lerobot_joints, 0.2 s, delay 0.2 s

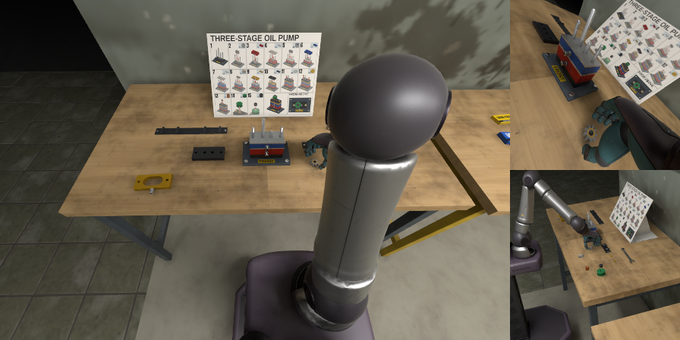R joints -15 21 -44 118 68 52 -103, 462 -47 24, -5 7 -100, 84 54 0, 50, tips 15 15 124, 21 81 125, 4 81 125, -12 82 122, -28 84 109. Torso joints 569. Camera 14 155 594, 57 1 -82, 2 -100 0
{"j1.pos": -15.3, "j2.pos": 21.1, "j3.pos": -44.1, "j4.pos": 117.6, "j5.pos": 68.1, "j6.pos": 52.0, "j7.pos": -102.9, "grip.pos": 52, "thumb_x.pos": 15.0, "thumb_y.pos": 15.3, "thumb_z.pos": 124.0, "index_x.pos": 20.8, "index_y.pos": 80.7, "index_z.pos": 125.2, "middle_x.pos": 4.2, "middle_y.pos": 80.5, "middle_z.pos": 125.2, "ring_x.pos": -12.1, "ring_y.pos": 81.6, "ring_z.pos": 121.6, "little_x.pos": -27.6, "little_y.pos": 83.6, "little_z.pos": 109.0, "t1.pos": 569.1}

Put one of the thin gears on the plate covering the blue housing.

{"j1.pos": -14.5, "j2.pos": 22.1, "j3.pos": -43.3, "j4.pos": 118.0, "j5.pos": 69.8, "j6.pos": 51.7, "j7.pos": -104.7, "grip.pos": 55, "thumb_x.pos": 15.0, "thumb_y.pos": 12.8, "thumb_z.pos": 123.9, "index_x.pos": 20.8, "index_y.pos": 81.2, "index_z.pos": 125.2, "middle_x.pos": 4.2, "middle_y.pos": 81.3, "middle_z.pos": 125.2, "ring_x.pos": -12.1, "ring_y.pos": 81.6, "ring_z.pos": 121.6, "little_x.pos": -27.0, "little_y.pos": 83.7, "little_z.pos": 108.8, "t1.pos": 569.1}
